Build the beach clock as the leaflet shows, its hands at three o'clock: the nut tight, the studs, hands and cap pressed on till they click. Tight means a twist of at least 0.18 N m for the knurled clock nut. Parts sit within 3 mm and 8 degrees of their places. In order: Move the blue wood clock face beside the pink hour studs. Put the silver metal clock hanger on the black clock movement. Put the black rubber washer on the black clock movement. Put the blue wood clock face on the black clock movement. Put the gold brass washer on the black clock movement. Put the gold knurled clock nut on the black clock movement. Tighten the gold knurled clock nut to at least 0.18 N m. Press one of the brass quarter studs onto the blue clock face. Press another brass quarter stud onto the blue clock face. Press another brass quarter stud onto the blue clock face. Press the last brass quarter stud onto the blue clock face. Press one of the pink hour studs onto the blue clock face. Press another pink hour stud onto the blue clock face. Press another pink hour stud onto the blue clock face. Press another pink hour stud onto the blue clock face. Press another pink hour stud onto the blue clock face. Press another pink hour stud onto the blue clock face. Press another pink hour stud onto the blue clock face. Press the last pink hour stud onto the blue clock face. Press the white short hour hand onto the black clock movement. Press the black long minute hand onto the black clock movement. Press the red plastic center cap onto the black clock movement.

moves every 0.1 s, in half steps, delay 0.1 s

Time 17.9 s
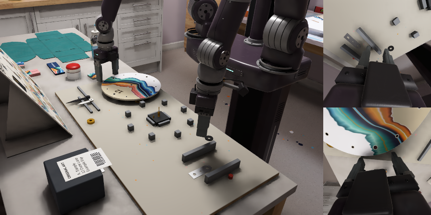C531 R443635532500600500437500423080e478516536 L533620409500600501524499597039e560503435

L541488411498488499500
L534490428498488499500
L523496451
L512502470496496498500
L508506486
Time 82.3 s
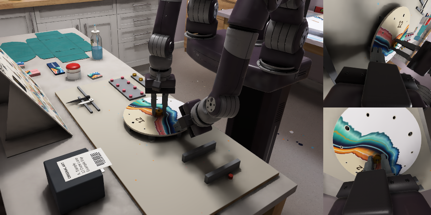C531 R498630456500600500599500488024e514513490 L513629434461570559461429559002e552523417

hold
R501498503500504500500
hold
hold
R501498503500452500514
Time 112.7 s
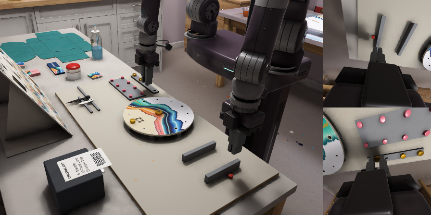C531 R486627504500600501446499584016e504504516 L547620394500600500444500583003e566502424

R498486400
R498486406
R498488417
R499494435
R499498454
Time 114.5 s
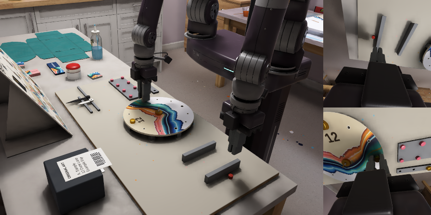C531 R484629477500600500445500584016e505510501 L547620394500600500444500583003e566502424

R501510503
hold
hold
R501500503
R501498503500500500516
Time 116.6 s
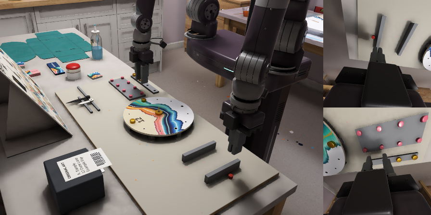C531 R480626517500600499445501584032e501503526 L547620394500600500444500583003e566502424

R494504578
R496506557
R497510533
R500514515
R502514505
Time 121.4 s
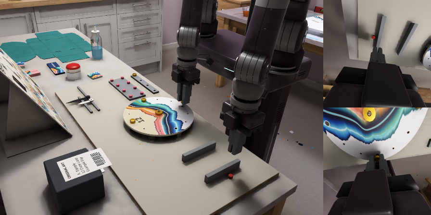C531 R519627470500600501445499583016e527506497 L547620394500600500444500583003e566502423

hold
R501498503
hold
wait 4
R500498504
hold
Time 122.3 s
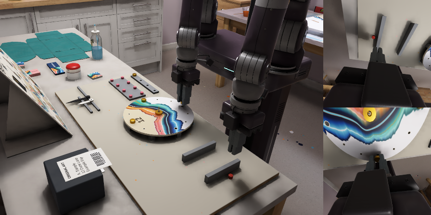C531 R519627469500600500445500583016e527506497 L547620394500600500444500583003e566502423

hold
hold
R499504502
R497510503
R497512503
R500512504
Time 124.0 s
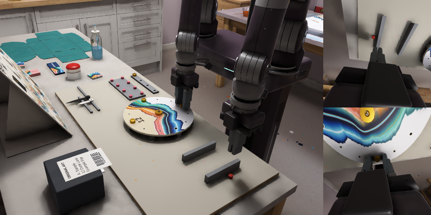C531 R519630470500600500446500584032e526508495 L547620394500600500444500583003e566502423

R500474506
R492476518
R482484534
R464492554
R452498573
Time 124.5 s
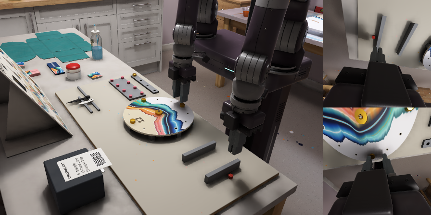C531 R514625476500600500446500584032e524503502 L547620394500600500444500583003e566502423

R446502584
R444502587
R443502589
R443502589
R443502589
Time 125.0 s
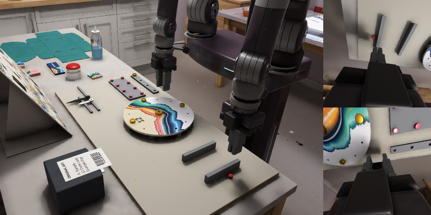C531 R499626499501600499446502584032e513502514 L547620394500600500444500583003e566502423

R443502589503500503500
R445502592
R445502592
R443500591
R445500590
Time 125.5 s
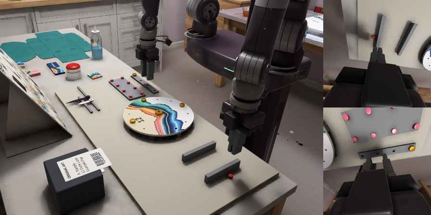C531 R483627523501600498446502584032e502502530 L547620394500600500444500583003e566502423

R448502584
R453502578
R464504561
R476508542504500502500
R486514522
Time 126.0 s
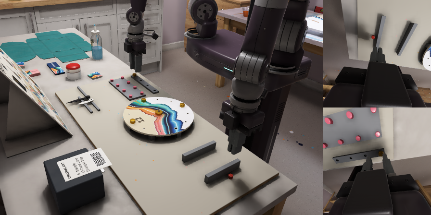C531 R472628540501600499445502584032e496505541 L547620394500600500444500583003e566502423

R494516508
R501510503
R502504501
R502500501
hold
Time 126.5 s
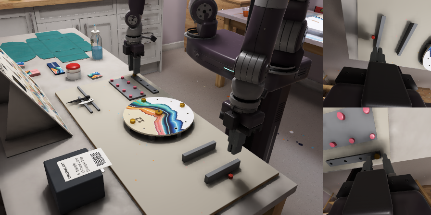C531 R471631541500600500445500584032e494507541 L547620394500600500444500583003e566502423

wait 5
R503498499
hold
hold
hold
R504514502
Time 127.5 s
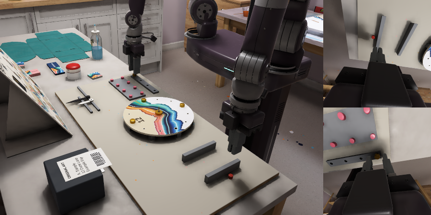C531 R471631541500600500446500584032e494507541 L547620394500600500444500583003e566502423

R504526502
R502518501
R499506502
hold
hold
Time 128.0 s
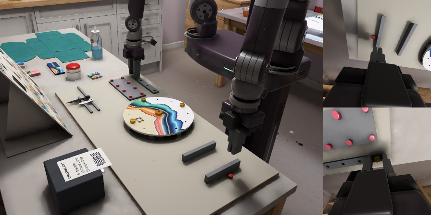C531 R471635541500600500446500584032e491510541 L547620394500600500444500583003e566502423

hold
R502498501500498500477
hold
hold
hold
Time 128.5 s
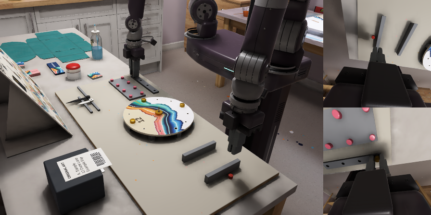C531 R472635541500600500445500583016e491510541 L547620394500600500444500583003e566502423

R503492499
R503480499
R506474490
R512478470
R523484445
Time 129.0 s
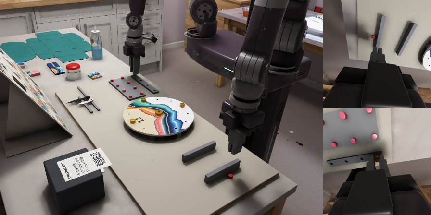C531 R473630538500600500445500583016e495507539 L547620394500600500444500583003e566502423

R530486422
R537484407
R538484403
R541484402
R539484401
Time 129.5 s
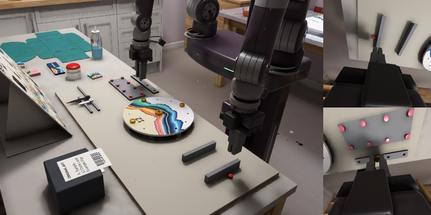C531 R482626514499600502445498583016e503503523 L547620394500600500444500583003e566502424

R539484401
R538486403
R538486403
R539484401
R540484404
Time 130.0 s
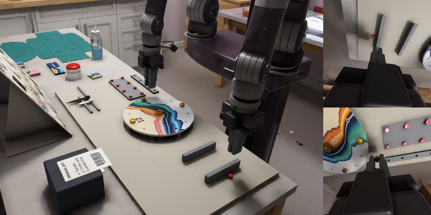C531 R492622487499600502445498583016e512502509 L547620394500600500444500583003e566502424

R540484404
R538486403497500497500
R538488403
R538492403496500498500
R538496403
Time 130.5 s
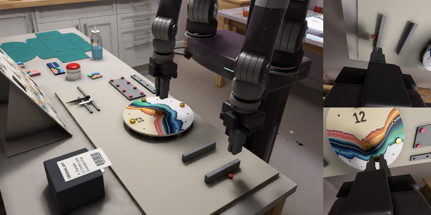C531 R502619460499600501445499583016e519505497 L547620394500600500444500583003e566502424

R537504405
R536514409
R530520422
R523522440
R515522463
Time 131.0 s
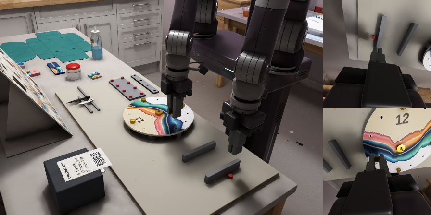C531 R511623438500600501445499583016e524515483 L547620394500600500444500583003e566502424

R507522483
R502516496
R500506500
R501502503
hold
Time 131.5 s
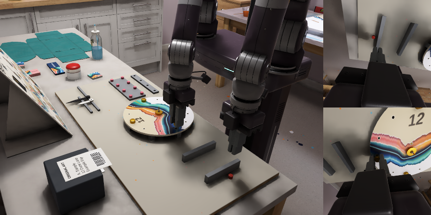C531 R511627435500600500445500583016e524518481 L547620394500600500444500583003e566502424

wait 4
R498498504
hold
hold
hold
R499502502
R498508499
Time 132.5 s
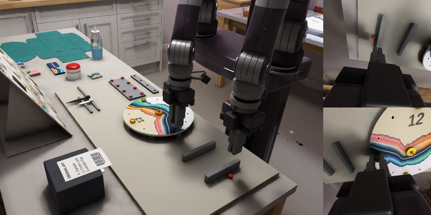C531 R511627435500600500445500583016e523519481 L547620394500600500444500583003e566502424

R498510499
R499510502
R501508503
R501508503
hold
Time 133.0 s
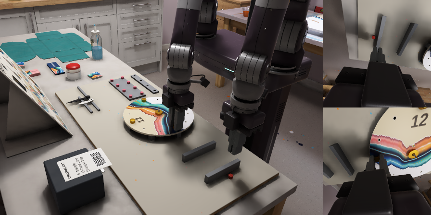C531 R511630435500600500445500583016e523521480 L547620394500600500444500583003e566502424

hold
hold
hold
R501498503500500500516
hold
R501496503
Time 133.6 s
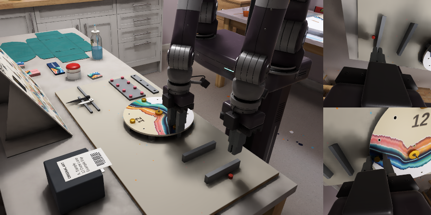C531 R511631435500600500445500583032e523521480 L547620394500600500444500583003e566502424

hold
R501496503
R500484504
R497470507500500500495
R487462521
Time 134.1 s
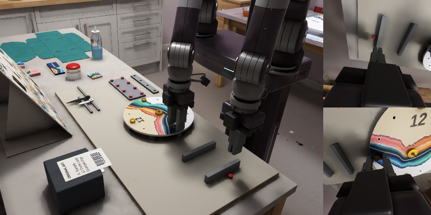C531 R511627435500600500445500583027e523518481 L547620394500600500444500583003e566502424

R475462539
R457472562
R445484581
R439492589
R438496591
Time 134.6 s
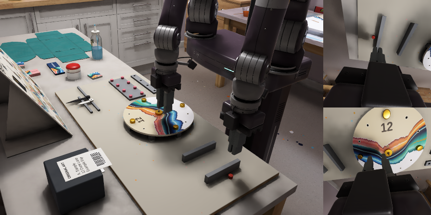C531 R499621453500600499445501583027e517509493 L547620394500600500444500583003e566502424

R439500589
R438504591
R438508591
R439514589
R441516586
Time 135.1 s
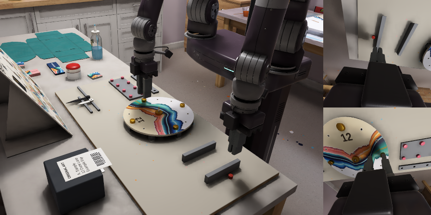C531 R482623477501600499445501583027e506506505 L547620394500600500444500583003e566502423

R445518581
R457520567
R469522548
R482522527
R494522510
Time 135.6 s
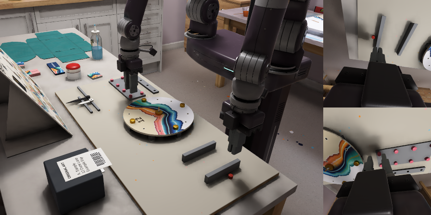C531 R471629491501600499445501583027e498510511 L547620394500600500444500583003e566502424

R499514502
hold
R501500503
hold
hold
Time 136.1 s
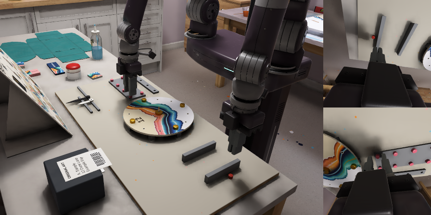C531 R471631492500600500445500583027e497511510 L547620394500600500444500583003e566502424

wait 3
R502498501
hold
hold
R503514503
R504526506
R502518505
R501506503499502502500
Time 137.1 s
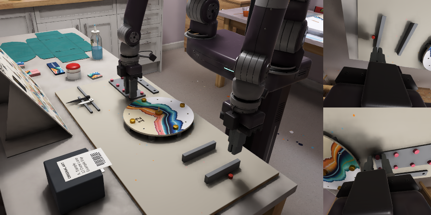C531 R471634492501600500445500583027e495514509 L547620394500600500444500583003e566502424

hold
R502500501500500500500
hold
R500498500500500500480
hold
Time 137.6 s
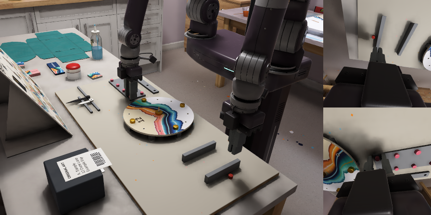C531 R471635492500600500446500584027e495514509 L547620394500600500444500583003e566502424

R501498503
hold
R502492501
R502480501500500500496
R501470492
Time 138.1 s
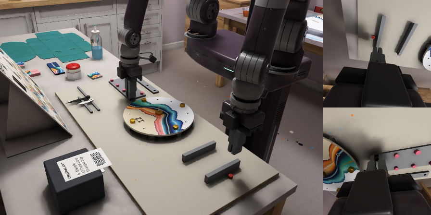C531 R471634492500600500446500584011e496512510 L547620394500600500444500583003e566502424

R501464477
R504466454
R505476431
R504486413
R504492406
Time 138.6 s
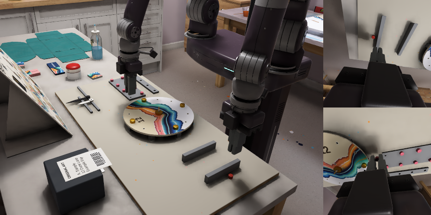C531 R472626479500600501446499584011e501511504 L547620394500600500444500583003e566502424

R505492411
R503492419
R503496436
R504500454
R501506472
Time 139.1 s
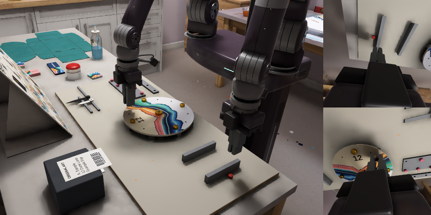C531 R473625458500600501446499584011e502516494 L547620394500600500444500583003e566502424

R500512489
R500512500
hold
R501500503
hold
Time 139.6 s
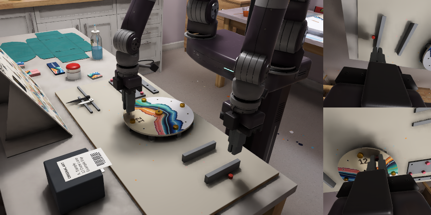C531 R473627455500600500446500584011e502518492 L547620394500600500444500583003e566502424

hold
R499504502
R499510502
R501512503
R501512503
R502510501
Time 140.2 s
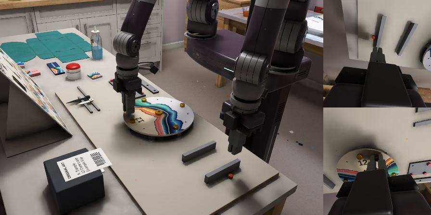C531 R473629455500600500446500584011e501520491 L547620394500600500444500583003e566502424

R502508501
hold
R501504503
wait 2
R501500503
R501498503500500500516
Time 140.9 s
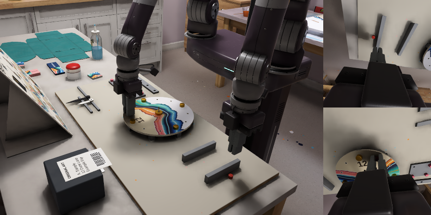C531 R473630455500600500445500584011e501520491 L547620394500600500444500583003e566502423

hold
hold
hold
R501496503
R501484503
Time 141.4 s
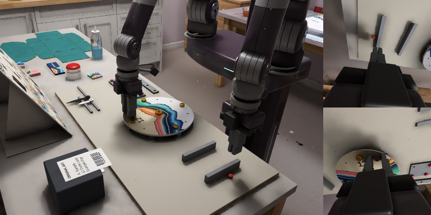C531 R473630455500600500445500584027e501520491 L547620394500600500444500583003e566502424

R500474504
R498476516
R494484534
R490490561
R485496583
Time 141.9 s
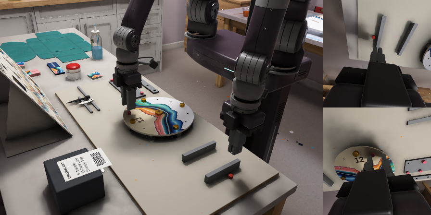C531 R471626462500600500446500584027e501515497 L547620394500600500444500583003e566502424

R482500594
R483502599
R482504601
R483504599
R483504593
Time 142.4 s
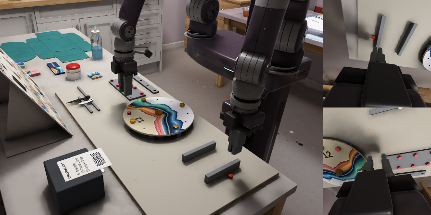C531 R467626488500600499446501584027e497510511 L547620394500600500444500583003e566502423

R485504583
R490508565
R492510544
R496514524
R501516509
